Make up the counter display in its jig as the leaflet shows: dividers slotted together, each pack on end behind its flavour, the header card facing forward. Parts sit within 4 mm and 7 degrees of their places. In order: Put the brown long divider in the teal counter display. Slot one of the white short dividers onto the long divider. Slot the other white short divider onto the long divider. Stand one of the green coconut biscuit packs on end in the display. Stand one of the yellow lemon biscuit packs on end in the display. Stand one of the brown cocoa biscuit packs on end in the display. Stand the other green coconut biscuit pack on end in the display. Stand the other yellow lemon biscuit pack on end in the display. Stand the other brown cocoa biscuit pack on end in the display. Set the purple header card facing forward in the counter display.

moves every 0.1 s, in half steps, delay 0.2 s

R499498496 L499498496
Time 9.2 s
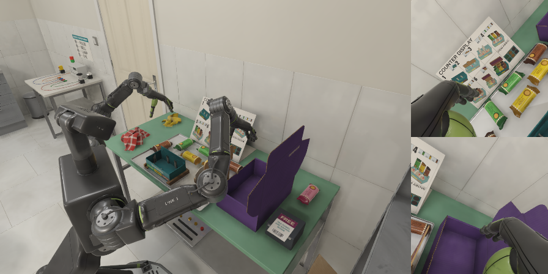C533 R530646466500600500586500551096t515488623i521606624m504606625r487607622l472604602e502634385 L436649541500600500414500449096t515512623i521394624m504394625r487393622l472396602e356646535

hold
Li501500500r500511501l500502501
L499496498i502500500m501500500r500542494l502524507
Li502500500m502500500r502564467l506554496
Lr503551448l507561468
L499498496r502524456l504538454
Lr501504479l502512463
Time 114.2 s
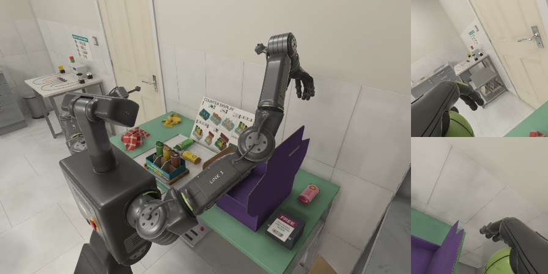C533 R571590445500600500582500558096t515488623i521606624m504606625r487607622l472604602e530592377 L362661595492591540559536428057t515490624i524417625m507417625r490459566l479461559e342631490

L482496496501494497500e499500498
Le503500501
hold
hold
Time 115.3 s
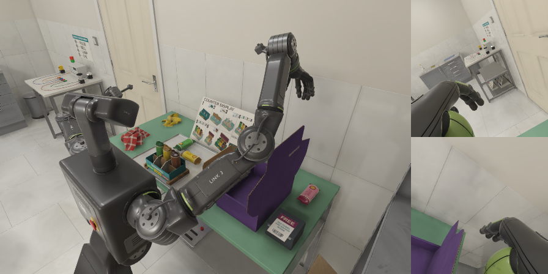C533 R571590445500600500582500558096t515488623i521606624m504606625r487607622l472604602e530592378 L355661595493591541566535434057t515490624i524417625m507417625r490459566l479461559e340631489

hold
L501496496t500504500i500495500m500495500
L513500494499500498500
L525504492497500497500
L548510486494500494500i500499500
L569516481490500489500
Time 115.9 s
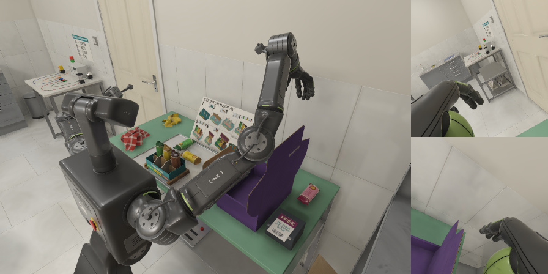C533 R571590445500600500582500558096t515488623i521606624m504606625r487607622l472604602e530592378 L357661594493591540566534433065t515493624i524413625m507413625r490459566l479461559e341631490

L583520478487500487500
L592522477487500487500
L593522477487500486500e542492524
L593522477485500486500e546492524
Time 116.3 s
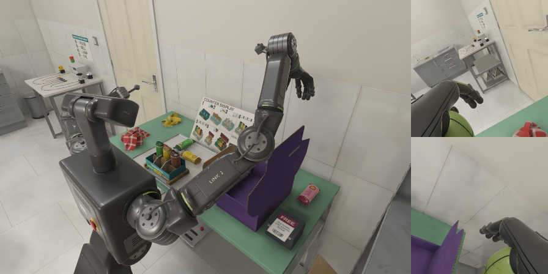C533 R571590445500600500582500558096t515488623i521606624m504606625r487607622l472604602e530592378 L370665591500594534568525432066t515493624i524413625m507412625r490459566l479461559e345631493

L593520477485500486500e548494524
L593522475487500486500
L593522475487500486500
L593528475485500486500
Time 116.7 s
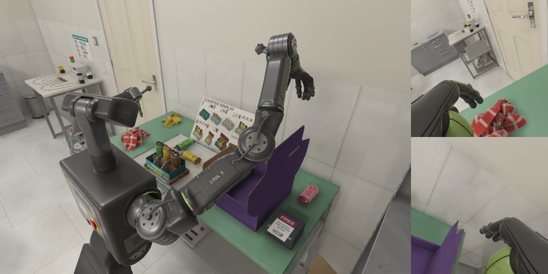C533 R571590445500600500582500558096t515488623i521606624m504606625r487607622l472604602e530592378 L393672586511597523571509430066t515493624i524413625m507412625r490459566l479461559e356630499

L593532477485500486500
L593536477487500486500
L590538478487500486500
L588542479487500486500e560508514
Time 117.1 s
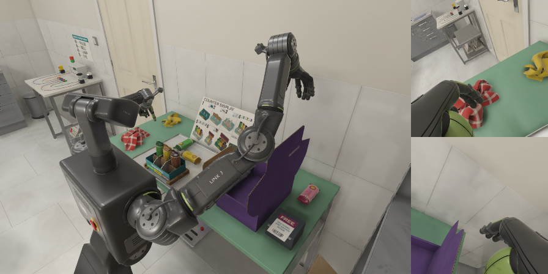C533 R571590445500600500582500558096t515488623i521606624m504606625r487607622l472604602e530592378 L414679581521597513571494430066t515493624i524413625m507412625r490459566l479461559e368632503

L585548477487500486500
L585550477489500487500
L581556479489500487500
L576560481490500489500
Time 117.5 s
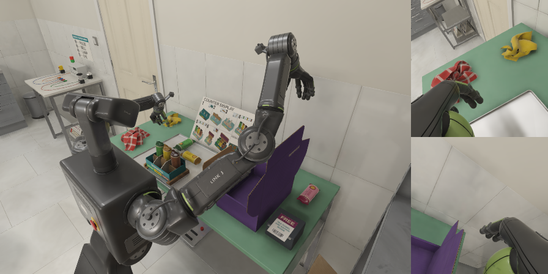C533 R571590445500600500582500558096t515488623i521606624m504606625r487607622l472604602e530592377 L434689576531595503570479431066t515493624i524413625m507412625r490459566l479461559e381635505

L563560481490500491500
L547556484493500492500
L526540489
L510524492499500498500
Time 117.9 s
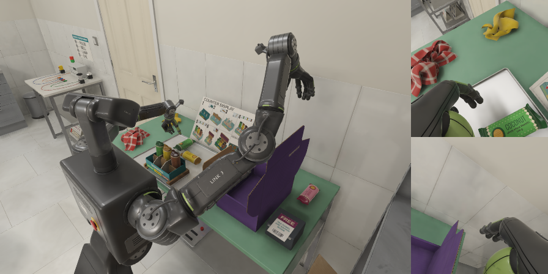C533 R571590445500600500582500558096t515488623i521606624m504606625r487607622l472604602e530592377 L450703572538592496568469434066t515493624i524413625m507412625r490459566l479461559e392642505

L502510495
hold
hold
hold
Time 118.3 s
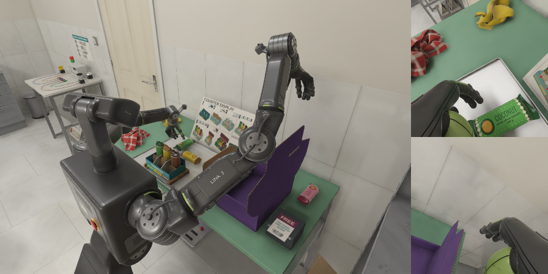C533 R571590445500600500582500558096t515488623i521606624m504606625r487607622l472604602e530592377 L452708571540592495567467434066t515493624i524413625m507412625r490459566l479461559e394644504

hold
hold
hold
L497496499
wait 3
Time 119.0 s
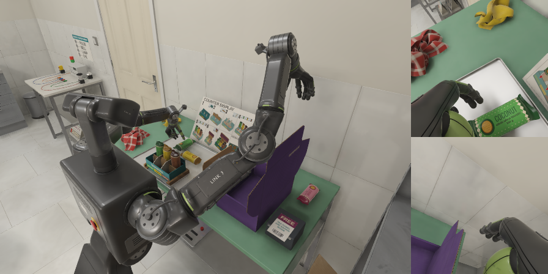C533 R571590445500600500582500558096t515488623i521606624m504606625r487607622l472604602e530592377 L452708572540592495567467434066t515493624i524413625m507412625r490459566l479461559e394644504

L499494503
L498494507500498500500
L500504506
L499518504500498500500
L504534499
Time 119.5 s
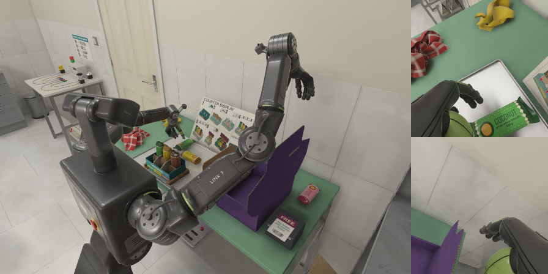C533 R571590445500600500582500558096t515488623i521606624m504606625r487607622l472604602e530592377 L452708573540592495568467434066t515493624i524413625m507412625r490459566l479461559e396644504

L508544491
L508544487
L507536489
L505522490
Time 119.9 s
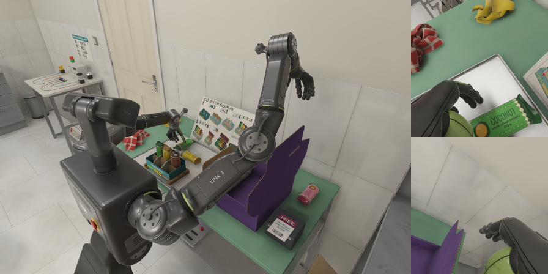C533 R571590445500600500582500558096t515488623i521606624m504606625r487607622l472604602e530592377 L453717573540592495568467435066t515493624i524413625m507412625r490459566l479461559e399649503

L504512492e514502497
hold
hold
hold
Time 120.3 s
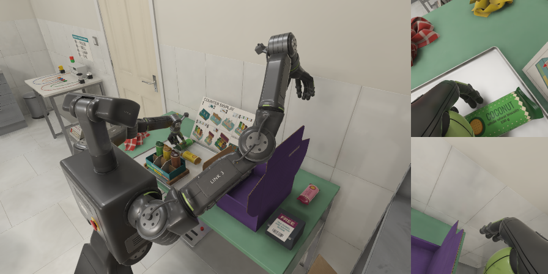C533 R571590445500600500582500558096t515488623i521606624m504606625r487607622l472604602e530592377 L454721572540592495568467435066t515493624i524413625m507412625r490459566l479461559e400650503

hold
Lt500495500i500505500m500505500
hold
Lt500495500i500505500m500505500
Lt500496500i500505500m500505500
Lt500496500i500505500m500505500
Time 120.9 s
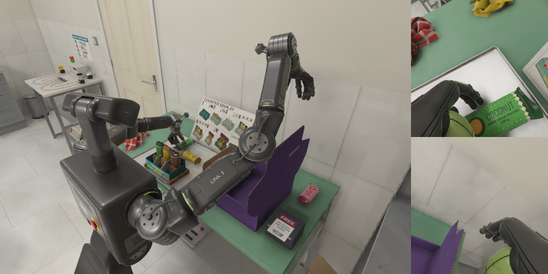C533 R571590445500600500582500558096t515488623i521606624m504606625r487607622l472604602e530592377 L454721572540592495568467435058t515490624i524417625m507417625r490459566l479461559e400650503

Lt500496500i500505500m500505500
Lt500499500i500501500m499500500
Lt501489499i499505500m500504499r500500499l500500499
Lt501477497i499510499m500509498r500500497l500500497
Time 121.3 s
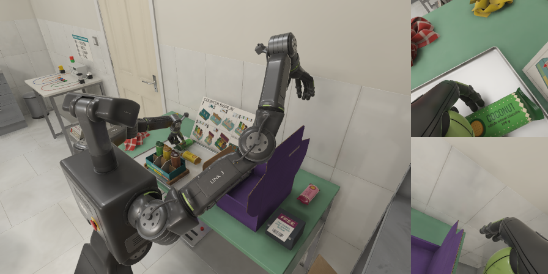C533 R571590445500600500582500558096t515488623i521606624m504606625r487607622l472604602e530592377 L454721572540592495568467435053t515488625i524420625m506420625r490459566l479461559e400650503

Lt502470494i499514498m500513497l501500497
L499492496r500500497
L499484496t502470493i499516497m499515496r499500497l501499498
L492472496l500500498
L480462492500504500500r500500497l500500498
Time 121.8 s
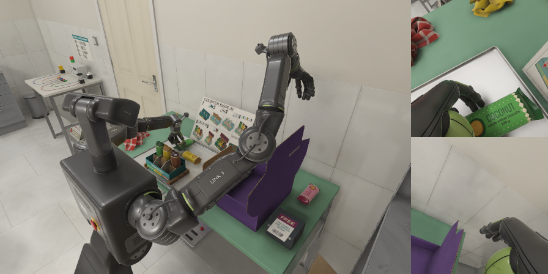C533 R571590445500600500582500558096t515488623i521606624m504606625r487607622l472604602e530592377 L454721572540592495568467435049t515485624i524421625m507421625r491459563l479461556e400649503

L459462486499508498500l500500498
L438470479499512498500t503470493r500499497l500499498
L420480475501514497500
L413490473501516497500
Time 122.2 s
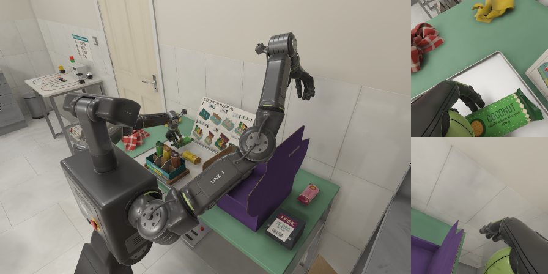C533 R571590445500600500582500558096t515488623i521606624m504606625r487607622l472604602e530592377 L448714570540591493565467432049t515485625i524421625m506422625r490460559l479460554e386645504

L413498473499518498500r500499498l500499498
L413504473499518498500e413488479
L421510474499516498500e425486477
L437518477499514498500
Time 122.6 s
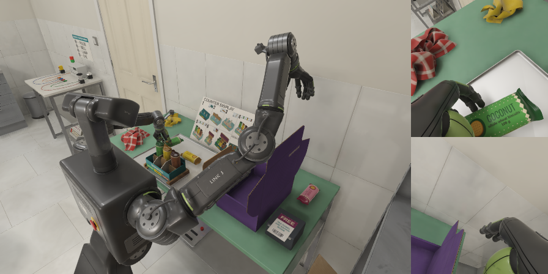C533 R570590445500600500582500558096t515488623i521606624m504606625r487607622l472604602e530592377 L429713564540591489556466424049t515485625i524421625m506422625r490458557l478459552e364643501

L456526483498510501500
L476530491
L492524496500502500500
L499514498
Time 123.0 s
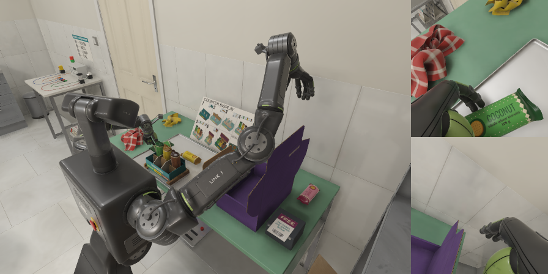C533 R571590445500600500582500558096t515488623i521606624m504606625r487607622l472604602e530592378 L417718560539591485549465420049t515485625i524421625m506422625r490458556l478459551e356643498

hold
L501500496
hold
hold
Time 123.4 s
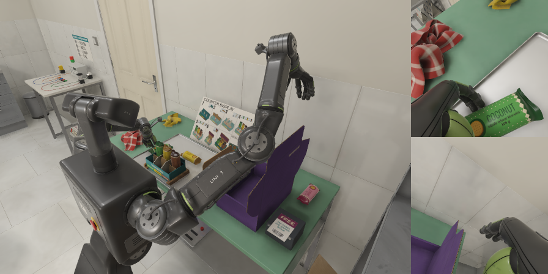C533 R571590445500600500582500558096t515488623i521606624m504606625r487607622l472604602e530592378 L417721561539591485549465420049t515486625i524422625m506422625r490458556l478459551e356643498

hold
Lt501484498i499508499m500507499
Lt500499500i500500501m500501500
Lt500502500i500498500m500498500
L501498496t500504500i500496500m500496500
Lt500509499i500490499m500490500r500501502l500501501
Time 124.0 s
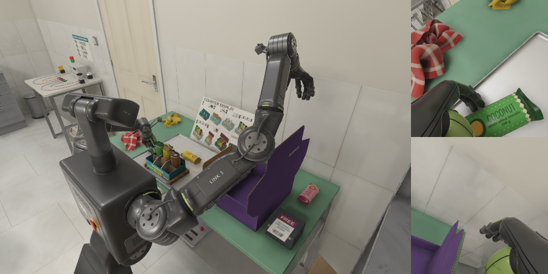C533 R571590445500600500582500558096t515488623i521606624m504606625r487607622l472604602e530592378 L417721560539591485549465420052t515488625i524420626m506421625r490458556l478459551e356643498

L499496498l501503503
Lt500504500i500496500m500495500r500501506l501502505
hold
Lt500498500m500501500
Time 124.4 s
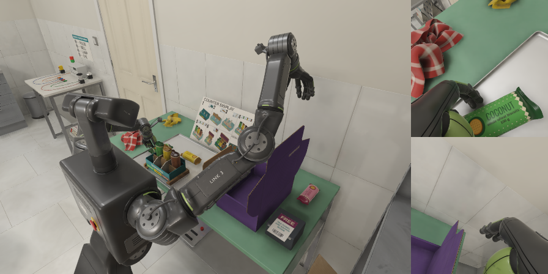C533 R571590446500600500582500558096t515488623i521606624m504606625r487607622l472604602e530592378 L417721560539591485549465420069t515496624i524411625m506412625r490459559l479461554e356643498

Li500501500r500500502l500499503
Lr500500502
L501494497r500500502l500500502
Lr500500502l500500501
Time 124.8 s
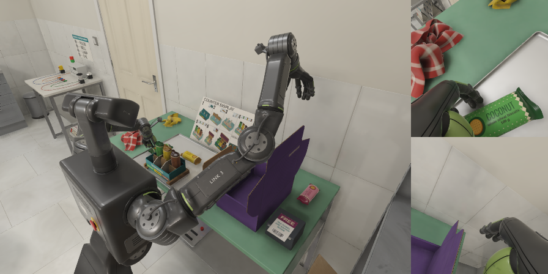C533 R571590445500600500582500558096t515488623i521606624m504606625r487607622l472604602e530592378 L417721560539591485549465420066t515494624i524413625m506413625r490459563l479460558e356643498

Lr500500502l500500501
L497492499l500500501
L496486501
L497472503
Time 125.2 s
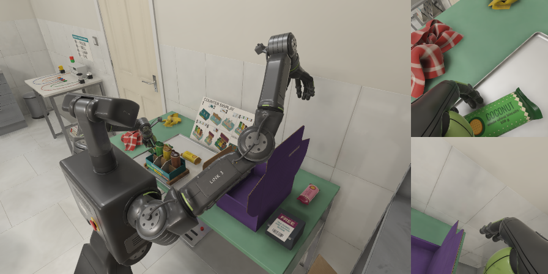C533 R571590445500600500582500558096t515488623i521606624m504606625r487607622l472604602e530592378 L417721560539591485549465420066t515494624i524413625m506413625r490459566l478460559e356643498

L497458510
L501448516496502508500
L514442523491506516500
L534448526485512524500
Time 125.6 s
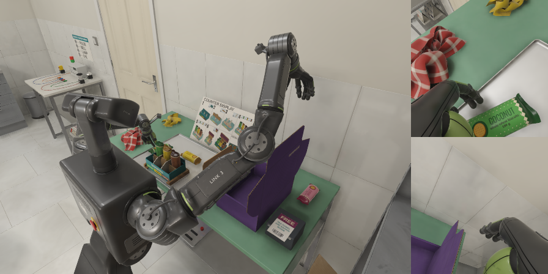C533 R571590445501600500582500558096t515488623i521606624m504606625r487607622l472604602e530592378 L416713563537591484549466420066t515494624i524413625m506413625r490459566l478461559e356641498

L550462529481514532500
L553482526480514534500
L546502518484512529500
L529512509490508520500
